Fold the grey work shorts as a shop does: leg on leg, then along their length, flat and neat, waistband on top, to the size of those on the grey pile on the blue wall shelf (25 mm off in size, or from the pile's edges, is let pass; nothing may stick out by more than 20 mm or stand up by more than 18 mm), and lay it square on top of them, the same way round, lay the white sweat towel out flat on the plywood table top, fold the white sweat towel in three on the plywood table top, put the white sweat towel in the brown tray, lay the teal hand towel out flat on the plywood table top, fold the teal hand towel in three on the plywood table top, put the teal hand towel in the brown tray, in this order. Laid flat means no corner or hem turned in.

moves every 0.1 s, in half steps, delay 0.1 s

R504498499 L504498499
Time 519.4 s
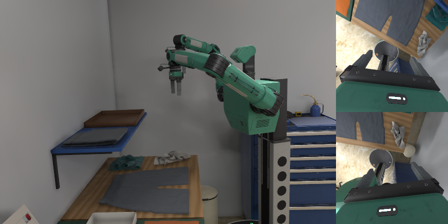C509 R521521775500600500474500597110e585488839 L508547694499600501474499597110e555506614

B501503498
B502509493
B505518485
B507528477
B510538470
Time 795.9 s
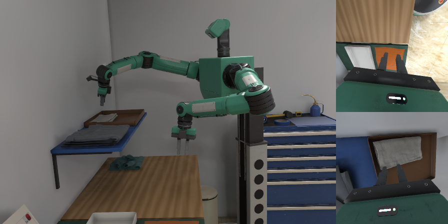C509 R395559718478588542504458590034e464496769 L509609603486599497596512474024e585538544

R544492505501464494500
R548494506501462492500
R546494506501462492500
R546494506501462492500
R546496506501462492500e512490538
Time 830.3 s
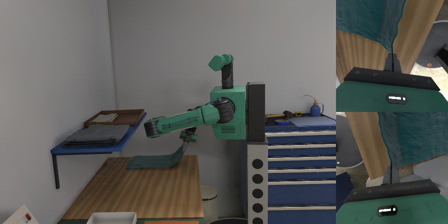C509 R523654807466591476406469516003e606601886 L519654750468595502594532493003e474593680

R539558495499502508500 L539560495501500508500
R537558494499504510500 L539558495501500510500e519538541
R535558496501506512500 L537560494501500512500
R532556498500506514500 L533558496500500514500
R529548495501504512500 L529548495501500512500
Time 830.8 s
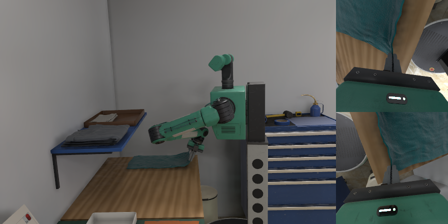C509 R533670806458587476410461518003e616598886 L529670749460592502591540493003e479604689

R521534496501502508500 L521534496501500508500
R510516497 L510516497501500504500
L504506499
hold
hold
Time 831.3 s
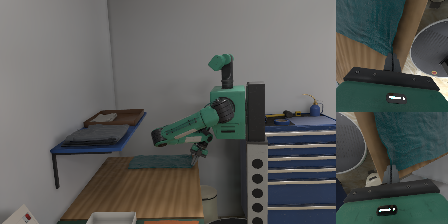C509 R537676805453585477412457519003e619599885 L533676749455589503589545494003e483611694

R502502498 L502502498
R502506498 L502504498
L502504498
hold
hold
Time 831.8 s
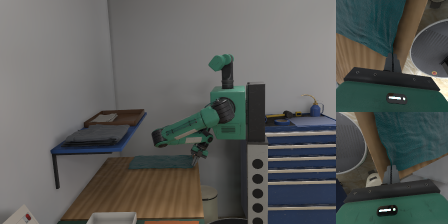C509 R537677806453585477412457519003e619599884 L533677749455589503589545494003e483611694

hold
R502498498500500502519 L502498498500500500519
hold
hold
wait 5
R504486497502500496500 L504486497500500498500
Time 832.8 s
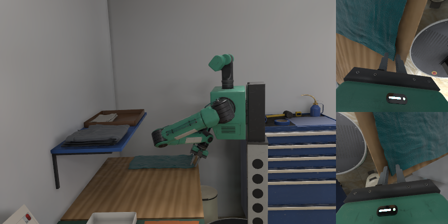C509 R537677806453585477412456519022e620599885 L533677749455589503589545494022e483611695

R508472497503500494500 L508472497501500494500
R508466499505498489500 L508466497499500488500
R506468499508496481500 L504468499498500482500
R500472498513494475500 L500472498499500478500
R496478498513492473500 L496476500499500476500e483480460
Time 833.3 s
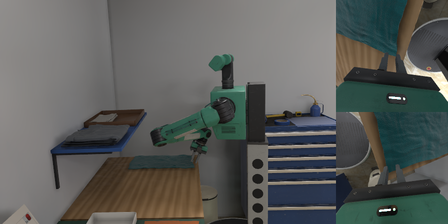C509 R538671806463591480408465516022e617598885 L534670749465594502593535493022e482609692

R496480498513494473500 L496480500499500474500
R496480500515496474500 L494480499499500474500
R496482500515496474500 L494482497499500474500
R494484499515498474500 L494484497499500476500
R494488499513498479500 L496488500498500480500
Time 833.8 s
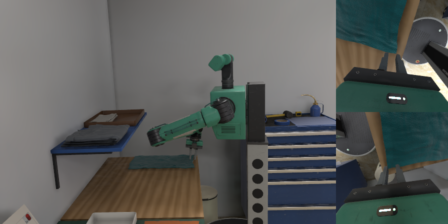C509 R537666806487599491401487508022e605610882 L532666749488599501599512493022e478606680

R496490498510498485500 L496490500500500486500
L500494500501500492500
R502496498502500496500
hold
R500498498
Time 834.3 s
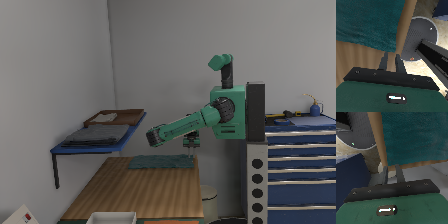C509 R536664806497600497400497507022e596616879 L532664750497600501600503493022e477605675

hold
hold
L500500496
R500500496
hold
hold
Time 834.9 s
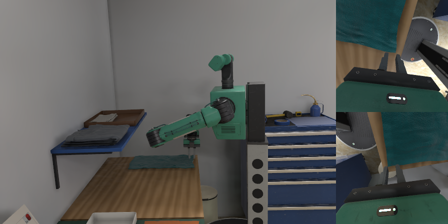C509 R535665805497600497400497507022e595617879 L531664749497600501600503493022e477605675

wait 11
R504508499502500500516 L502508498498500500516
R506520499502500498500 L504520500
R508530499502500496500 L506530503500500498500
R506536499502500496500 L505536505500500496500
R506540499504500497500 L504540502500500496500
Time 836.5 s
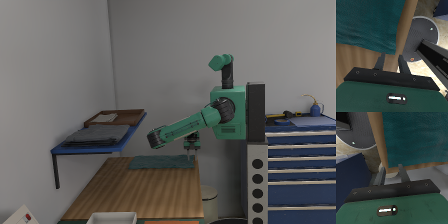C509 R537669806498600498400498507038e596618879 L532669750498600500600502493038e478608675

R504540499 L504540500500500496500
R502540498502500498500 L502538498
R502538498 L502536498
R502532498 L500530498
R502522498 L502522498
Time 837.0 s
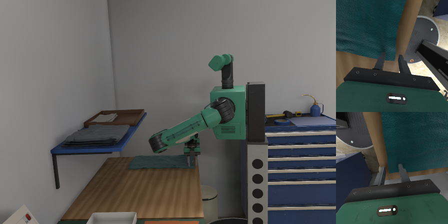C509 R537681806500600500400500507038e597622876 L533680750500600500600500493038e481613674

R500510498 L502512498
hold
hold
R502506498500500498497 L500508498500500498497
hold
